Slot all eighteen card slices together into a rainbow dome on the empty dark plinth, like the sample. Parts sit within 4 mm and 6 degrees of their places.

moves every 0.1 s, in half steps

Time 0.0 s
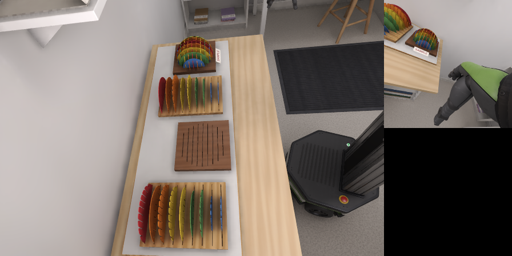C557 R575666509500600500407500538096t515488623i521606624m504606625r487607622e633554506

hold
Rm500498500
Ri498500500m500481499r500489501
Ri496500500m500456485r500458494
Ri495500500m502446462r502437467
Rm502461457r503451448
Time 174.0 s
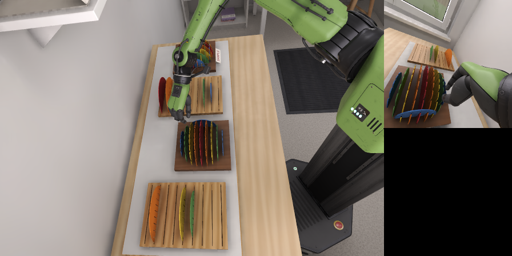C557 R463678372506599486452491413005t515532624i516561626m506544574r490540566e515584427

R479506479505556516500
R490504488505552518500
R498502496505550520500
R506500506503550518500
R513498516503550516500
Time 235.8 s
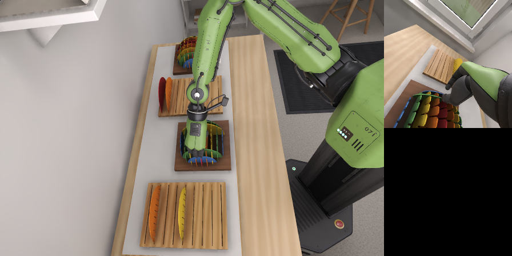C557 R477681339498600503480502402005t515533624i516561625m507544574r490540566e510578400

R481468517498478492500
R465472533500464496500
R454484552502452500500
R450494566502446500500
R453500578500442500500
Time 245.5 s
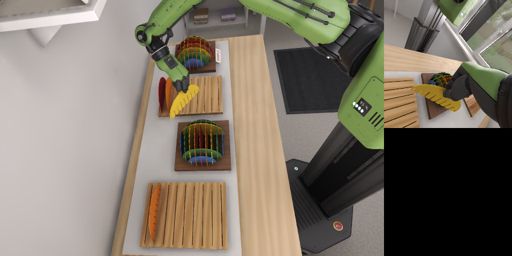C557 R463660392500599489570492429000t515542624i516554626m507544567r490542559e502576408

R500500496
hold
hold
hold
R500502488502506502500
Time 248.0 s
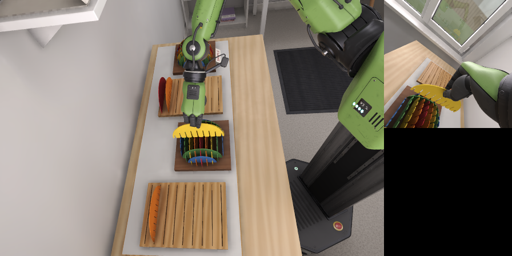C557 R477651348490599492487491401000t515542624i516554626m507544567r490542559e518557417

hold
R500500500
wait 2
R500502500t500506498i501492497
R500512500e500514502
R500528498e500530502
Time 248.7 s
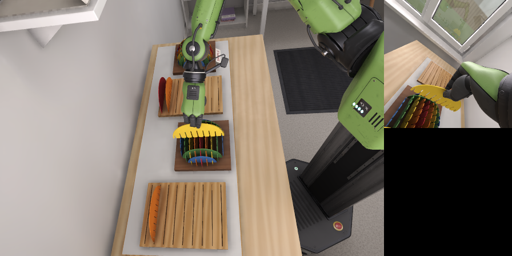C557 R477652348490599493487491401000t515541625i516554626m507544567r490542559e518558416

R500542498e500542500
R500550498e500548500
R500558500e496552502
R500552498e498550502
R500546498e500546502
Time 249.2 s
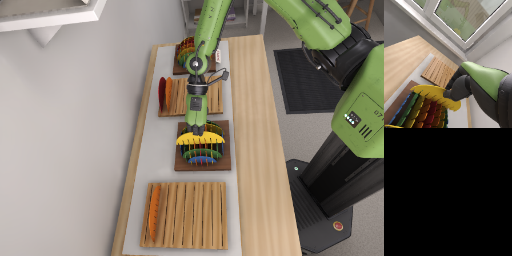C557 R478666348490599493487491401000t515541625i516554625m507544567r490542559e517571417

R498544498e500544500
R498548498e500546502
R498548498e500546500
R500546496e500544500
R500540496e502542500
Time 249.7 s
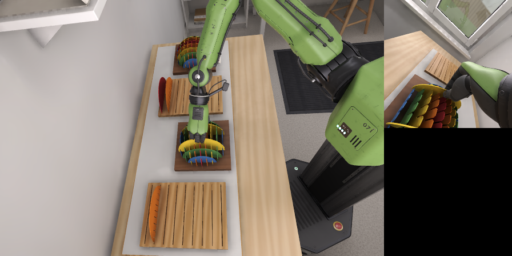C557 R478679348490599493487492401000t515541625i516554625m507544567r490542559e517584416

R500530496e504538500
R498518498e502524500
hold
hold
R502500500
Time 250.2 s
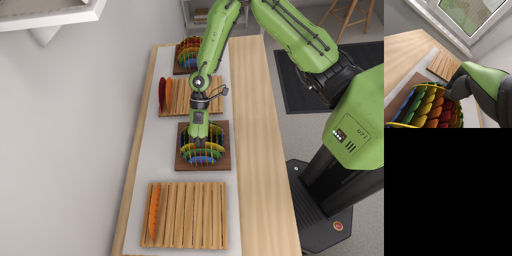C557 R477683348490599493487491401000t515541625i516554625m507544567r490542559e518589416

hold
hold
R500504500t501503499i501496499
R502506500500502502500t500499500i500499500
Rt500499500i500501500
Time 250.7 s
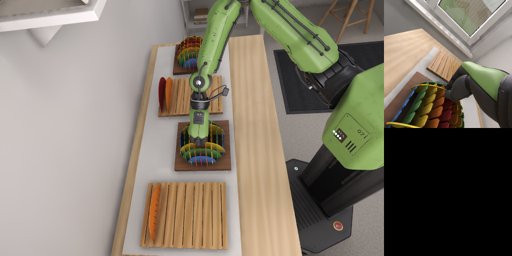C557 R477683348489599493487491401000t515540625i516554626m507544567r490542559e518589416

R500498500500500500500t500497500i500503500
R498490500500498498500t500497500i499504500
R498480500498496496500t500493500i499506500m500500502r500499502
R498466500498494492500i499504500m500499503r500499504
R494454502498496490500m500498504r500499505
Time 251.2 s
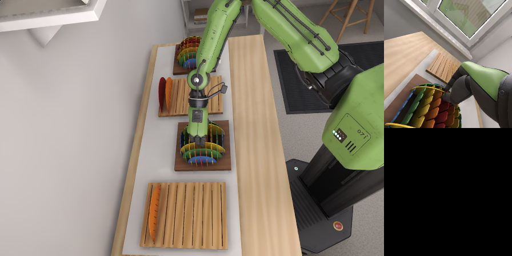C557 R477679348493599491489490401003t515534625i516560626m507544569r490541561e519587416

R472458511498510488500t500499500m500499504r500499504
R449470522497528486500
R425492535497546482500r500500502
R412510545497558482500m499501502
R404516550495562484500
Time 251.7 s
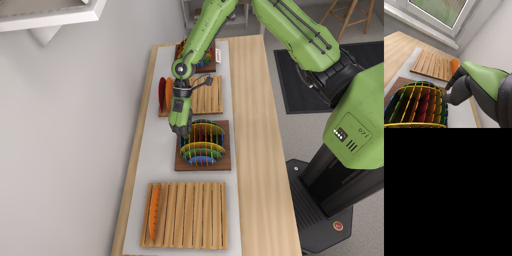C557 R465673353503599489464491407004t515533625i515561626m507543573r490540566e518587415

R404516554495564484500
R406514559493566486500
R408512563494566488500
R412510569492564490500
R415508573490564492500
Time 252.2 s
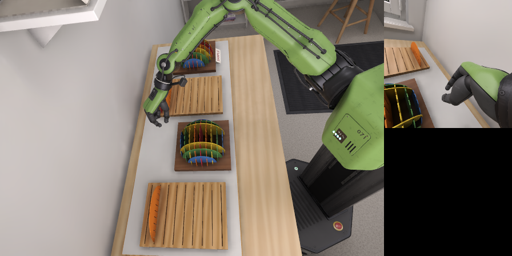C557 R438677371508597478414495449004t515533625i515561626m506543574r490541566e513594414

R423506571490560496500
R434504562490552498500
R452502548494538500500
R469500531496524500500
R485500515498512500500
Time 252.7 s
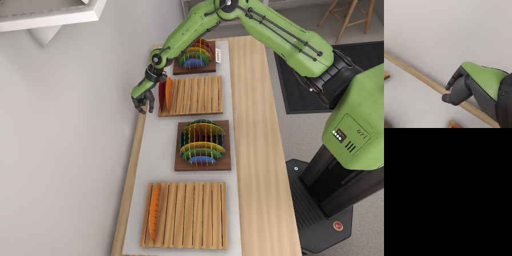C557 R422678385499595468401495488004t515533625i515561626m506543574r490541566e510598413

hold
hold
hold
B500500499
B500500489
B500500472
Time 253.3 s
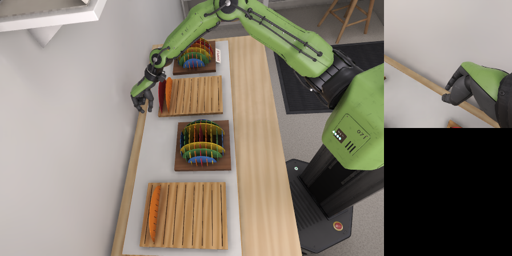C557 R422678387498595468401495490004t515533625i515561626m506543574r490541566e510599414

R502498504 B500500454
R502498506 B500500443
B500500441
R500500500500502500500 B500500447
R500500498 B500500461
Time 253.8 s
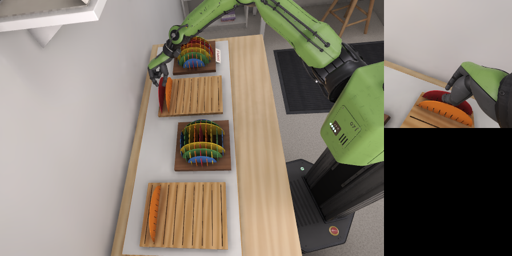C557 R436678422492595469401495510004t515533625i515561626m506543574r490541566e527599431

B500500480
R500498496
R498498494502500500500
hold
hold
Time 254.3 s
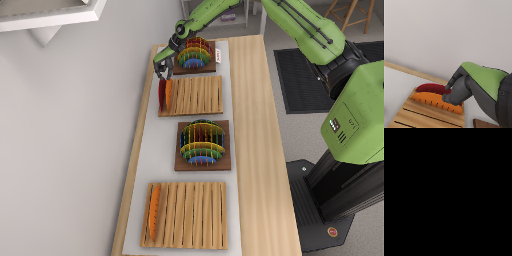C557 R439678427491595470401495514004t515533625i515561626m506543574r490541566e530598434

hold
hold
hold
R502514498502502498500
R504528496502504496500
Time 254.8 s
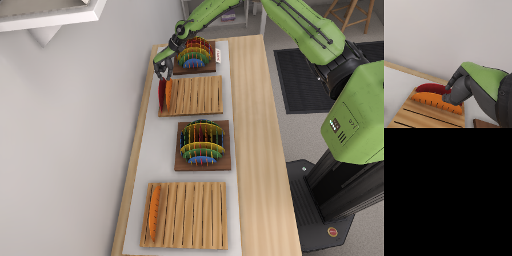C557 R439678428491595470401495514004t515533625i515561626m506543574r490541566e530598433

R504534496504504496500
R502530498504504496500
R500518500
R500506500
hold
Rt500506500i500495500
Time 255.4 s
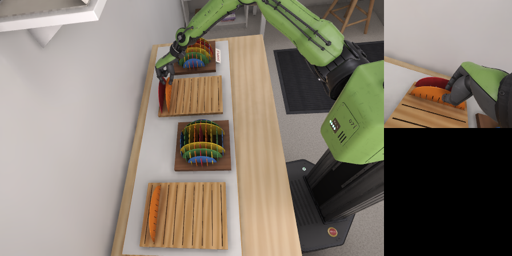C557 R439685427493596472401498517004t515533625i515561626m506543574r490541566e527600432

Ri501494500
Rt500506500i501494500
Rt500506499i501494499
Rt500504499
Rt501507498i501493498m500500498r500500497
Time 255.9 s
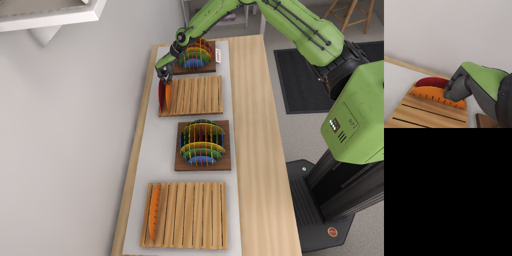C557 R439685427493596472401497517000t515540625i516554626m506543574r490541566e527600432

Rm501500497
Ri501493498m501500497r500500497
Rm500500497r500500497
Rm500500497
R500492500m500500497r500500497e500492500
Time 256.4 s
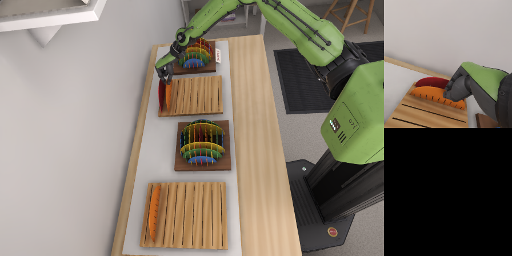C557 R439685427493596472401498517000t515540625i516553626m506544569r490541561e527600432

R500480500e500480500
R502464498i501494498m500501498r499501498e502466500
R502452498e502456502
R502444498e504452502
R502444500e504452502
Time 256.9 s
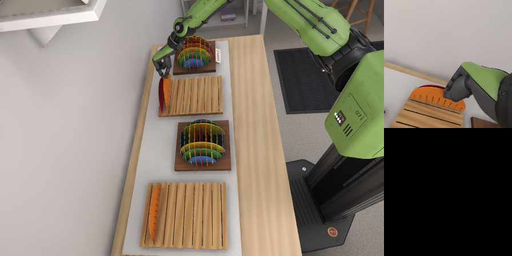C557 R439673427493596472401497516000t515540625i517553626m506544567r489542559e528590432

R502452500e502456502
R502454500e500456500
R502454498e500456500
R502454498e500456500
R502454500e500456500
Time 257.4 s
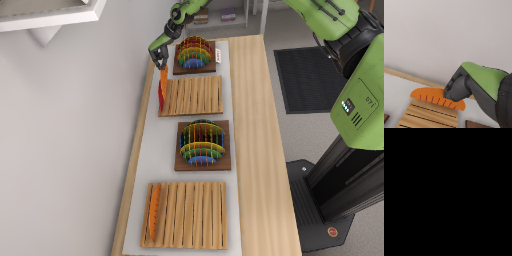C557 R439662427493596472401497516000t515540625i517553626m506545567r489542559e528578432

R502454500e500456500
R500456500e500456500
R502464498e498458498
R502476498e498470498
R500490500
